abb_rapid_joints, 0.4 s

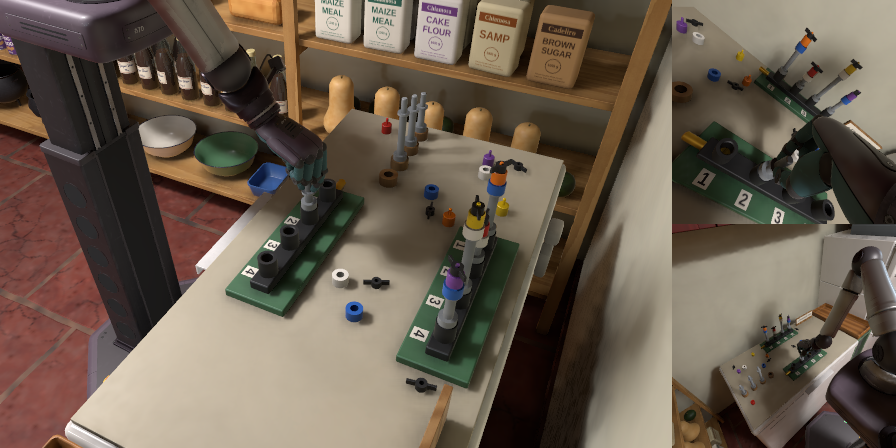R joints 38 68 30 127 5 -47 -42, 439 -1 125, 6 1 -100, 100 5 6, 0, tips 14 37 123, 16 59 125, 7 45 63, -10 42 56, -22 42 51. Torso joints 933. Base. Camera 871 -681 739, -36 66 -66, 88 48 0
MoveAbsJ [38.0,68.4,29.9,127.2,5.3,-46.9,-42.2], vmax, fine, tool0;
g_MoveTo 0.0;
Set_thumb [14.3,37.2,123.2];
Set_index [16.1,59.0,125.4];
Set_middle [6.6,44.6,62.8];
Set_ring [-10.0,42.1,56.1];
Set_little [-21.8,42.1,50.8];
Set_torso [932.8];
Set_base [0.0,0.0,0.0];

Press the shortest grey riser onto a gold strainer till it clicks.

MoveAbsJ [38.4,67.0,30.4,127.9,6.4,-46.0,-42.7], vmax, fine, tool0;
Set_thumb [16.1,44.5,121.6];
Set_index [17.7,49.7,122.9];
Set_middle [6.5,44.0,63.4];
Set_ring [-10.5,41.6,56.8];
Set_little [-21.4,42.2,50.7];
Set_torso [931.5];
